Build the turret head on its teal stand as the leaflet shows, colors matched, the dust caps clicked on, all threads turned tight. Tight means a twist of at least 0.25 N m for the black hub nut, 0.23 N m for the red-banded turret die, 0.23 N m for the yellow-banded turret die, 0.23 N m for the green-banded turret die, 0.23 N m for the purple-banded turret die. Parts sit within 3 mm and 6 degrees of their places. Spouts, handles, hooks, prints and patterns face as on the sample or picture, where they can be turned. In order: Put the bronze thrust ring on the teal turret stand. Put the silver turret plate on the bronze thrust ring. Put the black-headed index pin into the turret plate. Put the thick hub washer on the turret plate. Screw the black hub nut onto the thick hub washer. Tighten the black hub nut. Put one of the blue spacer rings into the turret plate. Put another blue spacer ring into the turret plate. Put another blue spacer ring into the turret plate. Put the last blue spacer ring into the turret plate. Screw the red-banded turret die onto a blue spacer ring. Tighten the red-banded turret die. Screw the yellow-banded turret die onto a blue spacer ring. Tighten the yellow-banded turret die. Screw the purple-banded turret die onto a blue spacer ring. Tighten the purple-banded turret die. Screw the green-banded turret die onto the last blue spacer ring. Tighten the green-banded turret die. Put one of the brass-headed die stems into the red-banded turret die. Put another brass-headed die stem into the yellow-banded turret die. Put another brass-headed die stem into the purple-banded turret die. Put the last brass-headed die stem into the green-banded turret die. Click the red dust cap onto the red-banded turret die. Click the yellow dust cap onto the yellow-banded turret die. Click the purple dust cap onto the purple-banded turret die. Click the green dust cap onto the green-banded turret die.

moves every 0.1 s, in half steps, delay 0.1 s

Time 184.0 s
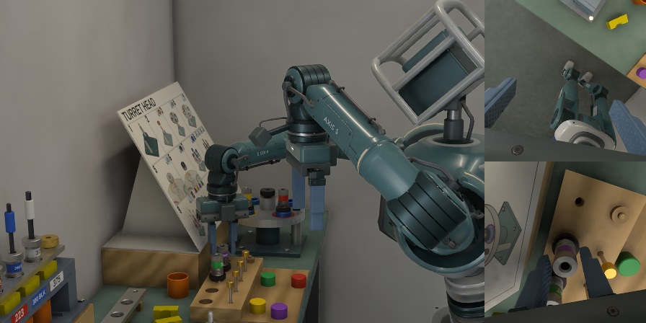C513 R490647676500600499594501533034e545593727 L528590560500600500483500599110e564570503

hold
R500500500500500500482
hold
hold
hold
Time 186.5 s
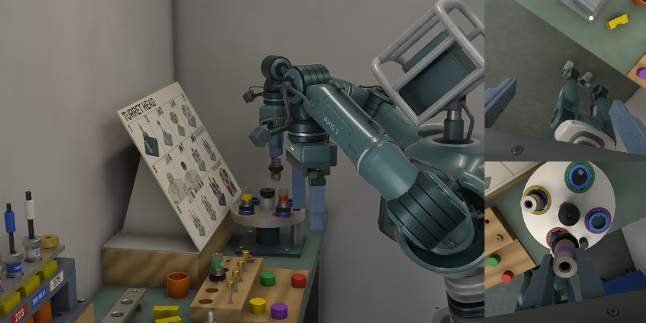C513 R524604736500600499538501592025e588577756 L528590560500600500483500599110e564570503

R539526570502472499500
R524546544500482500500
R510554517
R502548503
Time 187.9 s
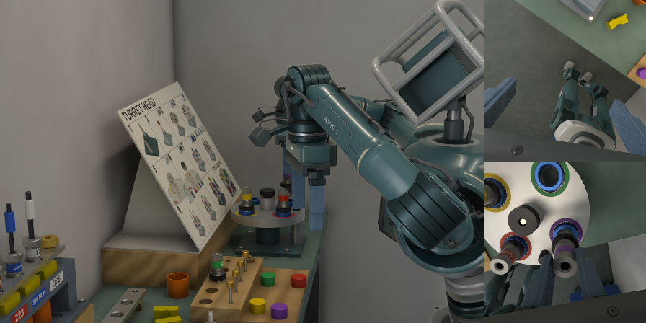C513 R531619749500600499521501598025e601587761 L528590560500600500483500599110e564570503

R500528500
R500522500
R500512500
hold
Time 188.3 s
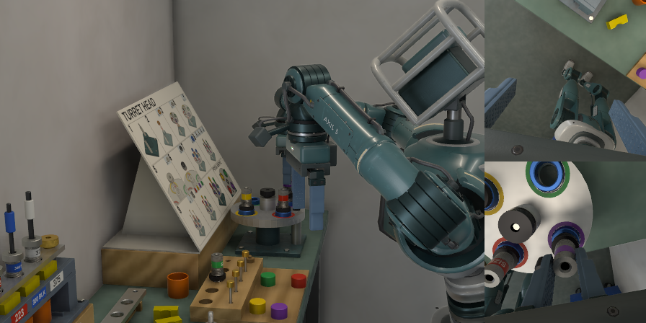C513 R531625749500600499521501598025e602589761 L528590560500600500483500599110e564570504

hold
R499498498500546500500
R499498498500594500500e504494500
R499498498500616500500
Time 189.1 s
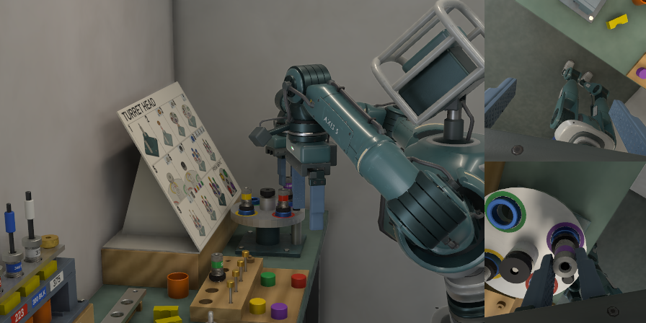C513 R531626749500600499592500539025e603589761 L528590560500600500483500599110e564570503

R499498498499618503500e504496500
R499498498499618503500
R499498498499620503500
R500498500499618503500
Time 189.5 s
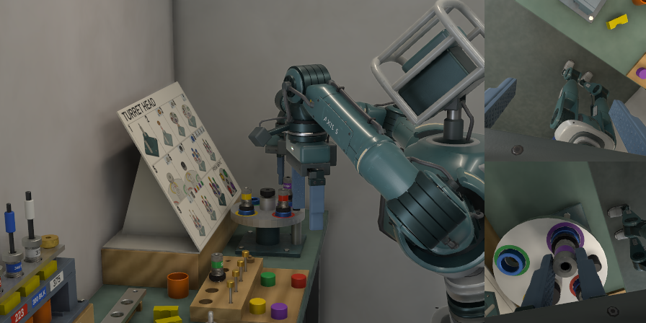C513 R531626749500600500590500456025e603588761 L528590560500600500483500599110e564570503

R500498500499618503500
R500498500499620503500
R500498500500618504500e502494499
R500498500502618503500
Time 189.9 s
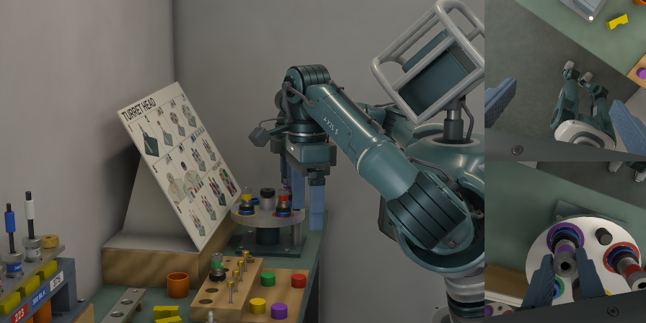C513 R531626749500600500526500403025e603589761 L528590560500600500483500599110e564570503

R500498500502618503500
R500498500501618502500
R502498499501618502500
R502498499501618502500
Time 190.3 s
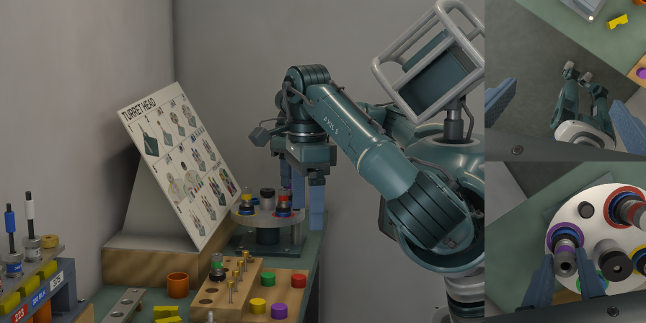C513 R531626749500600501444500417025e603588761 L528590560500600500483500599110e564570503

R502498499501620502500e502492499
R502498499501620502500
R501498497501618502500
R501498497501618502500
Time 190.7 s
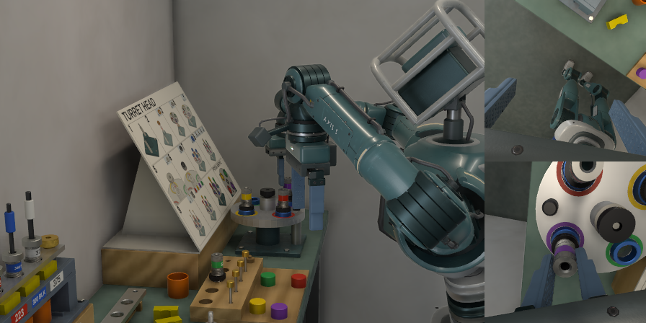C513 R531626749501600501401501487025e603588761 L528590560500600500483500599110e564570503

R501498497501618502500
R501498497499618503500
R501498497499612503500
R501498497501572502500
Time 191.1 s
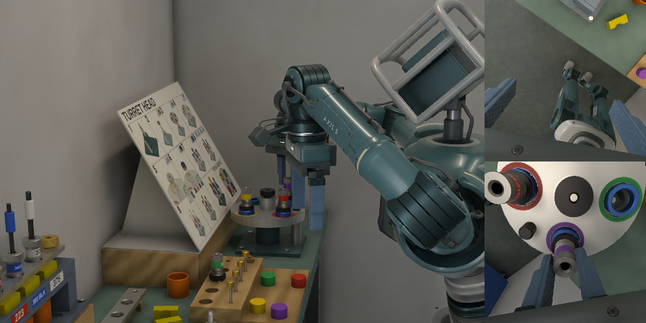C513 R531627749501600500425501567025e602588761 L528590560500600500483500599110e564570503

hold
R499498498501504502500
hold
R499498498500492500510
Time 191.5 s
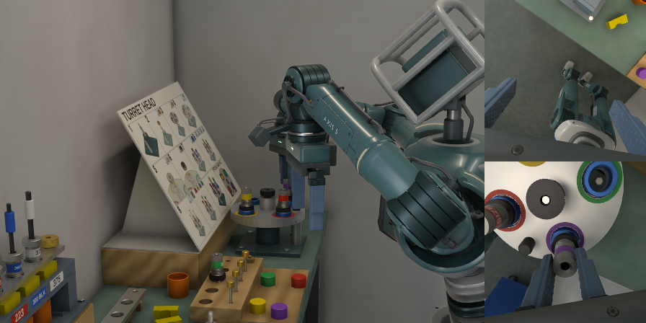C513 R531627749502600500450501587025e602588761 L528590560500600500483500599110e564570503

R499498498500450500509e504494500
R500498500500404500500
R501500502500382500500
R501502502500376500500
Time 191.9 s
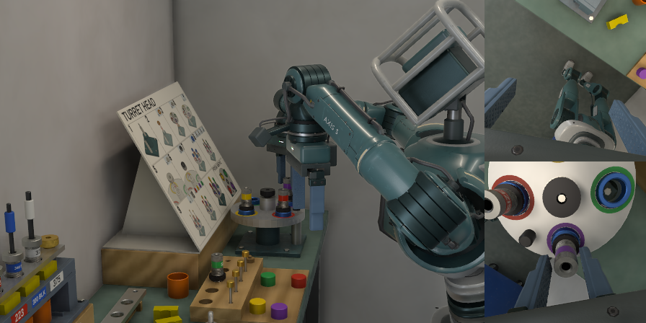C513 R531626749501600500424501565034e602587761 L528590560500600500483500599110e564570503

R500502500500374500500
R500500500502376499500e504496500
R500500500502376499500
R500498500500376500500
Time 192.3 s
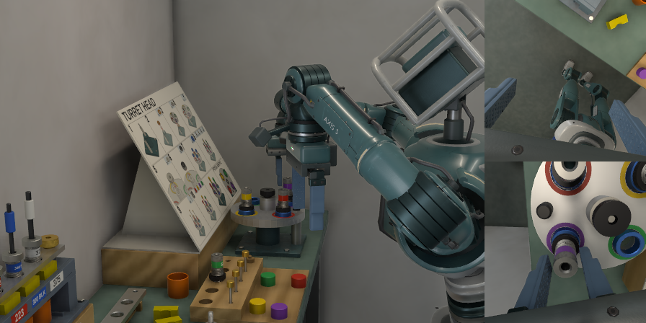C513 R531626749501600501402501481034e603588761 L528590560500600500483500599110e564570503

R500502500500374500500
R500500500500376500500
R500500500502376499500
R500500500502376499500
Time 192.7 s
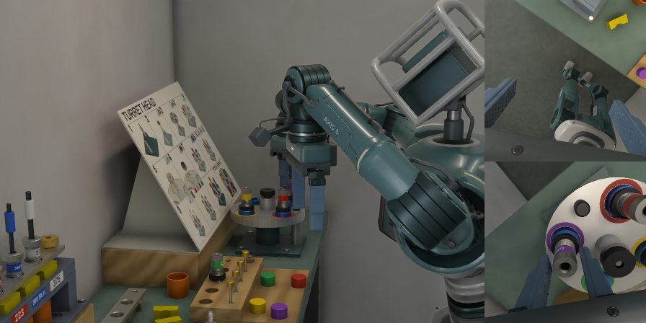C513 R531626749499600501453501412034e603588761 L528590560500600500483500599110e564570504

R500500500500374500500e504496500
R500500500500376500500
R499498498500376500500
R499502498502376499500
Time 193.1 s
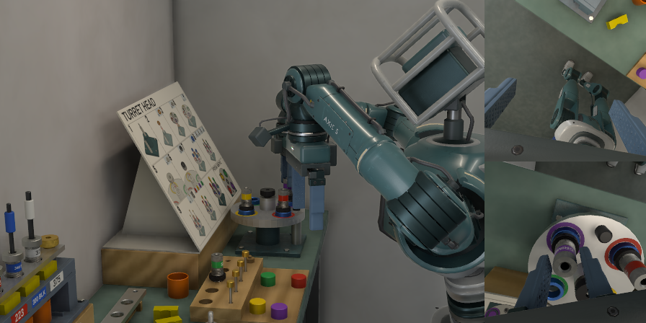C513 R531626749499600500540501408034e604588761 L528590560500600500483500599110e564570504

R500500500502376499500
R500500500502374499500
R500500500499378498500
R500500500499376498500e497496499
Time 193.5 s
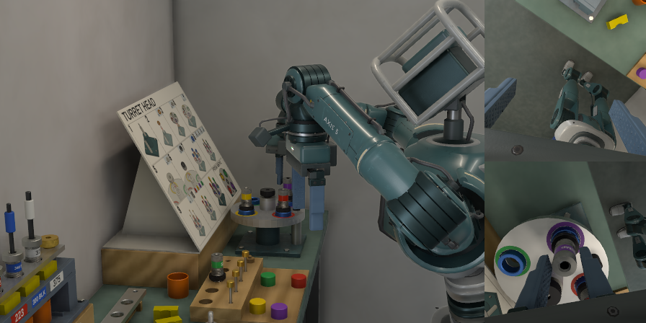C513 R531626749499600500596501474034e603589761 L528590560500600500483500599110e564570503

R500500500500376500500
R500498500500374500500
R500500500502374499500
R500500500502392499482
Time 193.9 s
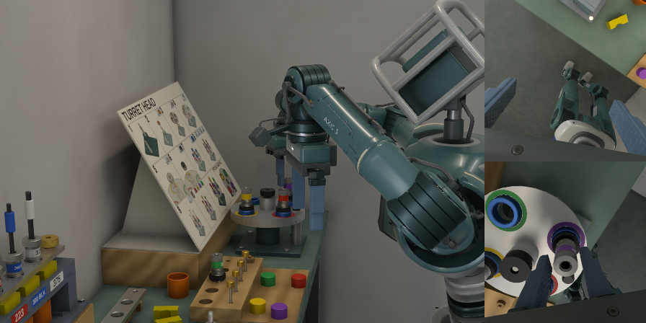C513 R531626749500600498581501559034e603589761 L528590560500600500483500599110e564570503

R500500500500476500500e502494499
R500500500500566500500
R499500498498614501500
R499500498498622501500
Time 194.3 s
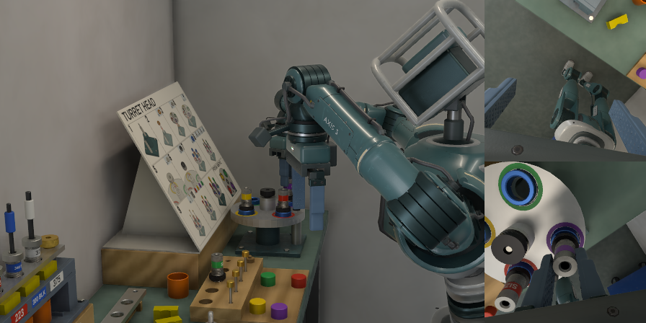C513 R531626749501600499567500575025e603588761 L528590560500600500483500599110e564570504

R499500498499626503500
R499500498499626503500
R499500498499624503500e504496500
R500500500499624503500
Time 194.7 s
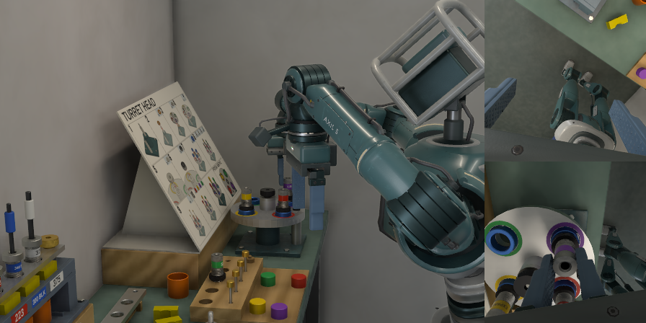C513 R531626749500600499600500495025e603589761 L528590560500600500483500599110e564570504

R500500500499624503500
R500500500501624502500
R500500500501626502500
R500500500501624502500
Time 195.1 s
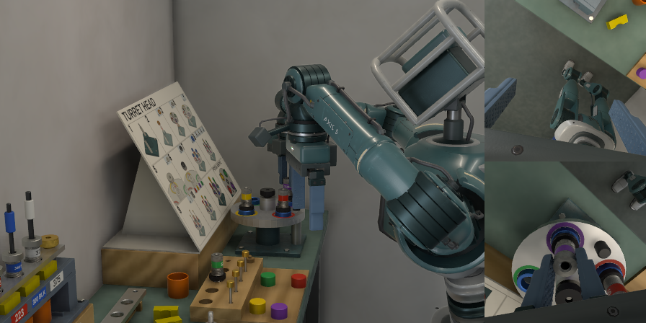C513 R531626749500600500559500419025e603589761 L528590560500600500483500599110e564570504

R500500500501624502500e504494500
R500500500501624502500
R500500500501624502500
R502500499501624502500
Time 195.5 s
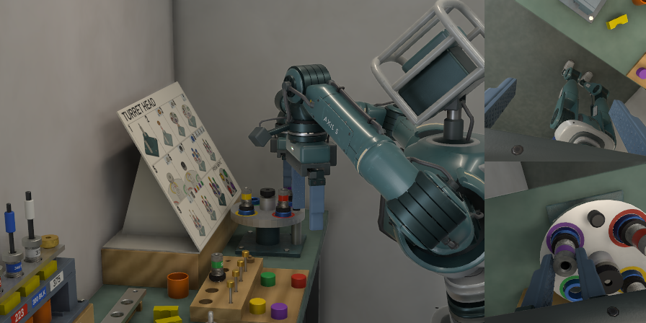C513 R531627749500600500473500404025e603588761 L528590560500600500483500599110e564570503

R502500499503624501500
R502500499503624501500
R502500499501624502500e502492499
R502500499501626502500
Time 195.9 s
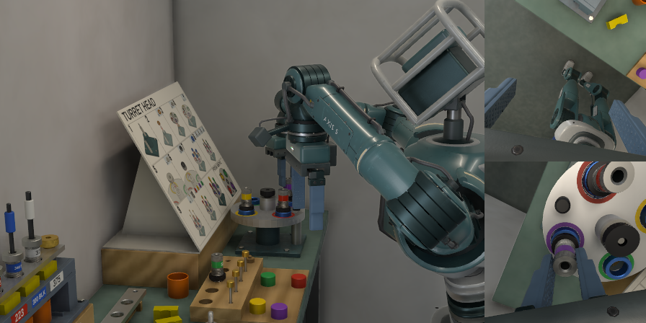C513 R531627749500600500408501460025e603588761 L528590560500600500483500599110e564570503

R501500497500624500500
R501500497500622500500
R501500497500624500500
R501500497500618500500
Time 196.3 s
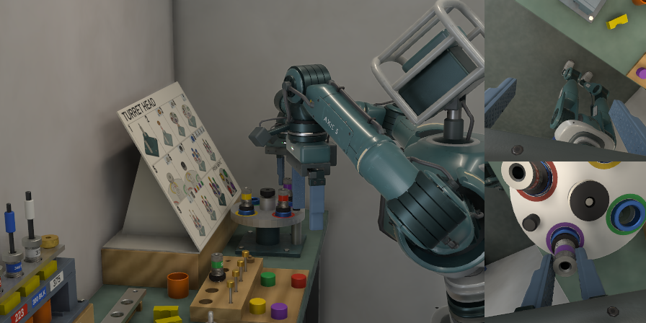C513 R531627749501600500412501547025e603588761 L528590560500600500483500599110e564570503

R501500497500574500500
R499500498500530500500
hold
hold
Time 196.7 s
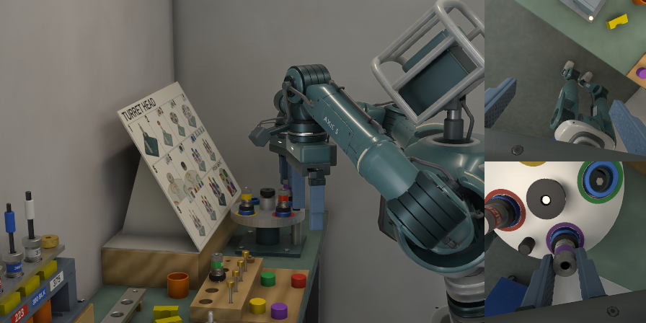C513 R531627749501600500450501587025e602588761 L528590560500600500483500599110e564570503

R499500498500448500510
R499500498500398500509e504496500
R500500500500376500500
R501498502500376500500
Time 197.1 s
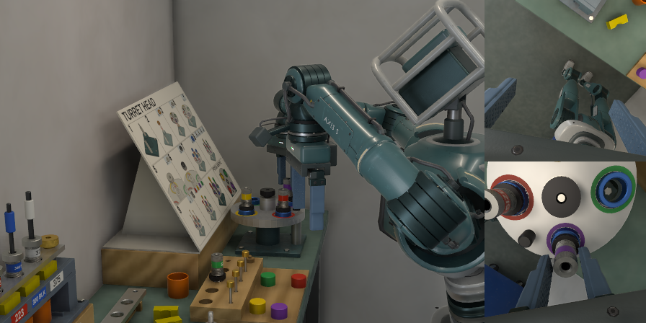C513 R531627749501600500424501565035e602588761 L528590560500600500483500599110e564570503

R501500502502376499500
R500500500502376499500
R500500500500374500500
R500500500500376500500e504496500
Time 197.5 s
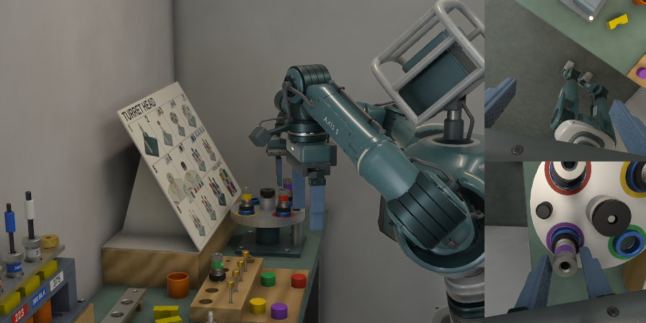C513 R531627749501600501402501481034e602588761 L528590560500600500483500599110e564570504

R500500500500376500500
R499500498502376499500
R500500500502376499500
R500500500500376500500
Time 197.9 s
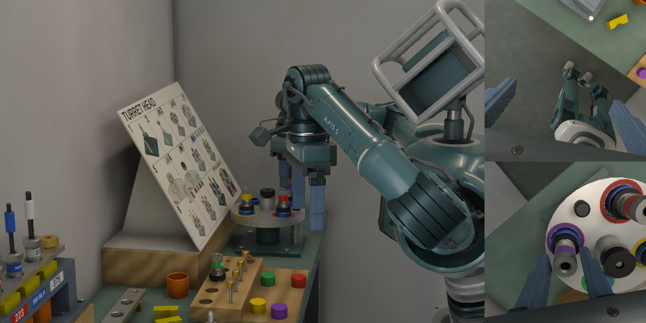C513 R531627749500600501453501412034e603588761 L528590560500600500483500599110e564570503

R500500500500376500500
R500500500500376500500
R500500500500376500500e502494499
R500500500502376499500
